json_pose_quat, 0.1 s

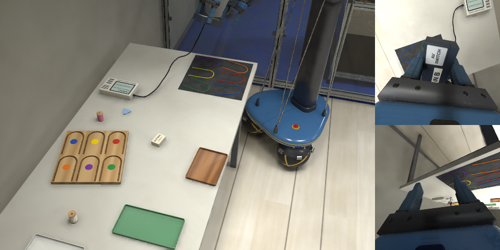R 400 -221 155, 57 0 -82, -20 97 -15, 70. L 704 -20 348, 41 9 -91, 21 -98 0, 58. Base. Camera 1725 1464 1311, -39 -63 -67, -85 53 -1
{"right": {"position": [0.400, -0.221, 0.155], "rotation": [0.297, -0.119, 0.947, -0.040], "gripper": 0.070}, "left": {"position": [0.704, -0.020, 0.348], "rotation": [0.022, -0.971, -0.103, -0.215], "gripper": 0.058}, "base": [0.000, 0.000, 0.000]}

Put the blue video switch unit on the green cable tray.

{"right": {"position": [0.400, -0.220, 0.155], "rotation": [0.297, -0.119, 0.946, -0.040]}, "left": {"position": [0.704, -0.019, 0.349], "rotation": [0.020, -0.972, -0.103, -0.212], "gripper": 0.048}, "base": [0.006, 0.056, -0.026]}
